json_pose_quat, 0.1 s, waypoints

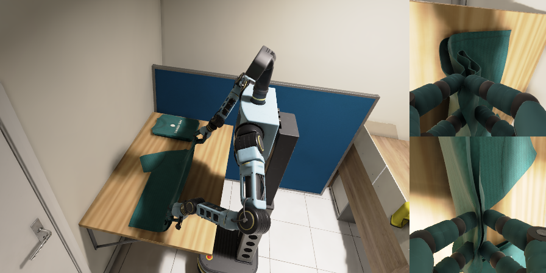R 363 -309 169, 59 8 -80, 80 -8 59, 2, tips 17 -6 130, 19 12 131, -19 9 132, -19 -9 132. L 374 295 170, 59 -19 -78, 81 12 58, 0, tips 18 -5 127, 19 -20 129, -19 -12 132, -19 4 132. Base. Camera 166 992 1259, 8 -78 -62, -98 -17 8
{"right": {"position": [0.363, -0.309, 0.169], "rotation": [0.186, 0.689, 0.653, 0.255], "gripper": 0.002, "thumb": [0.017, -0.006, 0.130], "index": [0.019, 0.012, 0.131], "middle": [-0.019, 0.009, 0.132], "ring": [-0.019, -0.009, 0.132]}, "left": {"position": [0.374, 0.295, 0.170], "rotation": [0.297, 0.650, 0.686, 0.140], "gripper": 0.000, "thumb": [0.018, -0.005, 0.127], "index": [0.019, -0.020, 0.129], "middle": [-0.019, -0.012, 0.132], "ring": [-0.019, 0.004, 0.132]}, "base": [0.000, 0.000, 0.000]}

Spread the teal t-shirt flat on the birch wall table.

{"right": {"position": [0.315, -0.308, 0.123], "rotation": [0.217, 0.679, 0.649, 0.267], "gripper": 0.000, "thumb": [0.018, 0.023, 0.110], "index": [0.019, -0.029, 0.098], "middle": [-0.019, -0.036, 0.095], "ring": [-0.019, 0.034, 0.096]}, "left": {"position": [0.325, 0.297, 0.123], "rotation": [0.277, 0.657, 0.684, 0.152], "thumb": [0.019, -0.026, 0.111], "index": [0.019, 0.017, 0.107], "middle": [-0.019, 0.032, 0.097], "ring": [-0.019, -0.037, 0.095]}}
